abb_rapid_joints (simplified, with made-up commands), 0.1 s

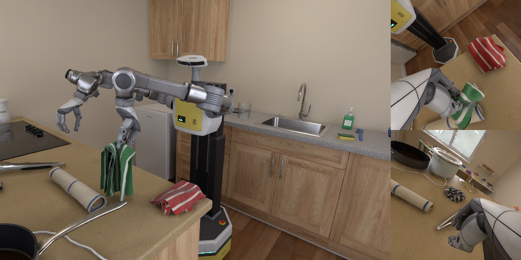R joints 95 59 -78 79 -101 67 -130, 749 -198 1075, 1 5 -100, 100 -9 1, 21, tips 15 32 134, 25 70 135, 6 69 136, -12 70 131. L joints 95 46 -67 66 102 -101 -129, 782 231 1105, 58 2 -81, 80 17 58, 1, tips 17 -41 134, 24 -58 136, 7 -59 135, -11 -52 131. Torso joints 664. Base. Camera 1231 890 1400, -77 -58 -28, -61 79 4
T_ROB_R: MoveAbsJ [95.0,59.4,-78.4,79.1,-101.5,66.7,-129.8], v10, fine, tool0;
T_ROB_R: g_MoveTo 21.5;
T_ROB_R: Set_thumb [15.5,31.9,134.2];
T_ROB_R: Set_index [24.7,69.6,135.4];
T_ROB_R: Set_middle [6.4,69.5,135.6];
T_ROB_R: Set_ring [-11.5,70.0,131.4];
T_ROB_L: MoveAbsJ [95.0,45.7,-67.3,65.6,101.8,-100.6,-129.2], v10, fine, tool0;
T_ROB_L: g_MoveTo 0.7;
T_ROB_L: Set_thumb [17.0,-41.3,133.9];
T_ROB_L: Set_index [24.5,-57.7,135.8];
T_ROB_L: Set_middle [6.6,-58.9,135.0];
T_ROB_L: Set_ring [-11.2,-52.2,131.3];
Set_torso [663.9];
Set_base [0.0,0.0,0.0];

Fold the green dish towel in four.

T_ROB_R: Set_thumb [15.7,31.1,134.8];
T_ROB_R: Set_index [24.4,70.3,135.2];
T_ROB_R: Set_middle [6.4,69.4,135.7];
T_ROB_R: Set_ring [-11.5,69.7,130.9];
T_ROB_L: MoveAbsJ [94.8,45.8,-68.6,68.5,98.6,-100.8,-134.6], v150, fine, tool0;
T_ROB_L: g_MoveTo 0.0;
T_ROB_L: Set_thumb [18.1,-54.5,129.1];
T_ROB_L: Set_index [22.9,-49.0,132.5];
T_ROB_L: Set_middle [6.3,-54.3,133.0];
T_ROB_L: Set_ring [-11.2,-52.8,131.2];
Set_base [-0.1,-0.1,0.0];
